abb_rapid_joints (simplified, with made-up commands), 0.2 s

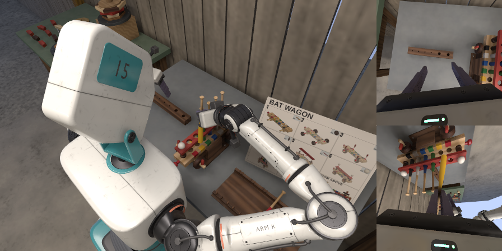R joints 115 44 -94 123 108 -40 17, 397 43 321, 21 75 -62, -91 38 15, 9. L joints 121 73 -100 124 91 -93 -115, 424 333 242, 33 8 -94, 25 -97 0, 80. Torso joints 322. Base. Camera -34 -402 987, 41 50 -76, 71 -70 -9
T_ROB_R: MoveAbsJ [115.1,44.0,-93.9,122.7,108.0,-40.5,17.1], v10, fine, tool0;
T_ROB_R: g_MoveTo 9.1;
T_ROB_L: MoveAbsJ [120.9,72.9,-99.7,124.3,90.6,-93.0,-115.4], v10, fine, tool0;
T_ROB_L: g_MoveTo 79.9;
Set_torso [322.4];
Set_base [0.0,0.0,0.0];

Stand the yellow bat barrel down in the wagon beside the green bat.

T_ROB_R: MoveAbsJ [113.1,43.7,-94.9,125.7,99.2,-33.3,17.4], v100, fine, tool0;
T_ROB_R: g_MoveTo 0.0;
Set_base [-0.2,0.0,0.0];
